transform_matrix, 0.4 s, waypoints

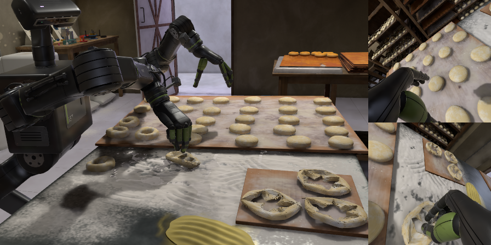R 447 -109 43, 0 1 -100, 81 -59 -1, 0, tips 15 37 124, 16 57 126, 6 44 74, -10 40 66, -21 39 59. L 531 186 165, 0 0 -100, -100 0 0, 96, tips 15 12 123, 21 -106 124, 4 -106 125, -13 -107 122, -28 -104 102. Base. Camera 582 -1096 439, -11 95 -31, 99 11 -4
right matrix: 0.591 0.807 -0.004 0.447 0.807 -0.591 0.006 -0.109 0.002 -0.007 -1.000 0.043; gripper: 0.000; thumb: 0.015 0.037 0.124; index: 0.016 0.057 0.126; middle: 0.006 0.044 0.074; ring: -0.010 0.040 0.066; little: -0.021 0.039 0.059
left matrix: 0.001 -1.000 -0.003 0.531 -1.000 -0.001 -0.001 0.186 0.001 0.003 -1.000 0.165; gripper: 0.096; thumb: 0.015 0.012 0.123; index: 0.021 -0.106 0.124; middle: 0.004 -0.106 0.125; ring: -0.013 -0.107 0.122; little: -0.028 -0.104 0.102
base: 0.000 0.000 0.000

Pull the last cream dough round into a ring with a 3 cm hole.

right matrix: -0.160 0.987 0.000 0.447 0.987 0.160 0.005 -0.111 0.005 0.001 -1.000 0.043; thumb: 0.015 0.036 0.125; ring: -0.010 0.041 0.066
left matrix: 0.001 -1.000 -0.001 0.531 -1.000 -0.001 0.000 0.184 0.000 0.001 -1.000 0.165
